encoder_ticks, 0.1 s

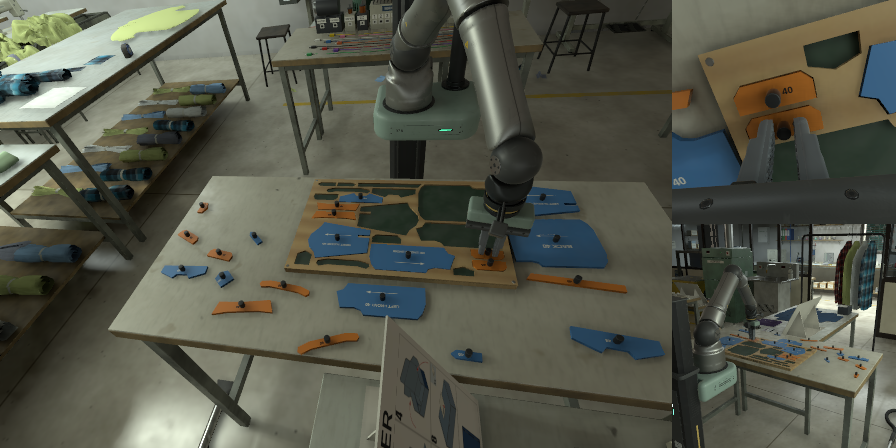R joints -16 47 4 87 -4 46 31, 600 186 36, 1 0 -100, -17 -99 0, 16. Torso joints 522. Base. Camera 1103 19 616, -68 -21 -71, -18 98 -12
1867,2585,2090,3038,2005,2566,2398,16,522,0,0,2048

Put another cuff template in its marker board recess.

1867,2585,2090,3038,2005,2566,2398,34,522,0,0,2048
